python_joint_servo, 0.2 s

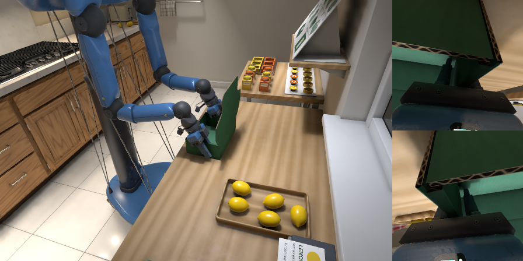R joints -3 -6 106 -4 -70 8, 505 -209 30, 50 -4 -87, 8 100 0, 30. L joints -28 4 95 -12 -72 23, 526 29 29, 49 -4 -87, 10 100 1, 30. Torso joints 706. Base. Camera 743 -1032 728, -28 78 -56, 95 29 -6
right.servo_j([-0.049, -0.113, 1.854, -0.068, -1.225, 0.140])
right.gripper.move(0.030)
left.servo_j([-0.486, 0.068, 1.658, -0.207, -1.255, 0.402])
left.gripper.move(0.030)
torso.move(0.706)
base.move(0.000, 0.000, 0.000)

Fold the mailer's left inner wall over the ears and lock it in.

right.servo_j([-0.049, -0.116, 1.851, -0.068, -1.214, 0.139])
left.servo_j([-0.484, 0.063, 1.655, -0.206, -1.236, 0.410])
